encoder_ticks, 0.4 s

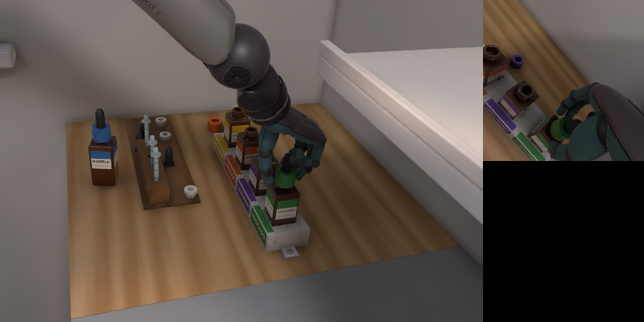R joints 67 52 24 87 3 13 -39, 489 -420 116, -3 0 -100, 93 -36 -3, 38, tips 15 20 125, 24 73 125, 6 73 125, -10 40 66, -21 39 59. Torso joints 789. Base. Camera -84 -709 534, 71 46 -53, 57 -82 7
2810,2645,2322,3036,2088,2197,1601,38,15,20,125,24,73,125,6,73,125,-10,40,66,-21,39,59,789,0,0,2048

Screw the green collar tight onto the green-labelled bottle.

2934,2731,2491,2951,2016,2357,1375,28,15,24,124,24,66,125,6,66,125,-10,40,66,-21,39,59,790,0,0,2048
